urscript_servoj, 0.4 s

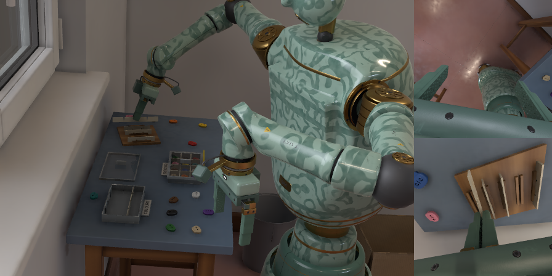R joints 65 103 -83 108 92 -47 -143, 379 -569 53, 34 -7 -94, 22 98 1, 2. L joints 104 61 -86 116 132 -116 94, 455 279 190, -1 0 -100, 0 -100 0, 110. Torso joints 249. Base. Camera 963 1216 868, -39 -82 -42, -92 39 7
servoj([1.1295, 1.8006, -1.4559, 1.8912, 1.5990, -0.8264, -2.4942]) # right
rq_move(251) # right
servoj([1.8081, 1.0639, -1.5080, 2.0291, 2.3069, -2.0209, 1.6398]) # left
rq_move(0) # left
set_torso([0.249])
set_base([0.000, 0.000, 0.0000])

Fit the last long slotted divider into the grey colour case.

servoj([1.1295, 1.6255, -1.2666, 2.0961, 1.5005, -1.2851, -1.5441]) # right
rq_move(254) # right
set_base([0.000, 0.000, -0.0002])
